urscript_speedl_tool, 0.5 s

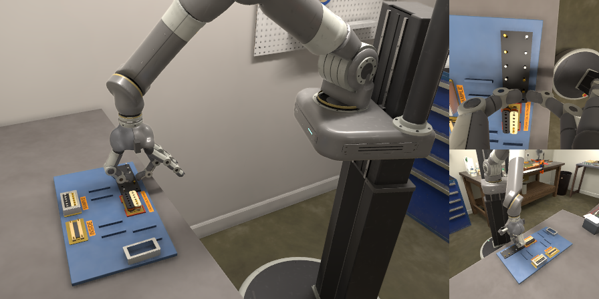R -225 653 935, -2 100 -1, 91 2 42, 6, tips 0 -16 158, 30 125 157, 0 14 160, -30 124 157. Base. Camera 1566, 2 51 86, 100 -4 0

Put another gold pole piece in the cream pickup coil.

speedl(in_tool([0.000, -0.001, 0.010, 0.00, -0.01, 0.00]), a=5)
rq_move(245)
set_thumb([0.000, 0.000, 0.000])
set_index([0.000, 0.000, 0.000])
set_middle([0.000, 0.000, 0.000])
set_ring([0.000, 0.000, 0.000])
set_base([0.000, 0.000, 0.000])
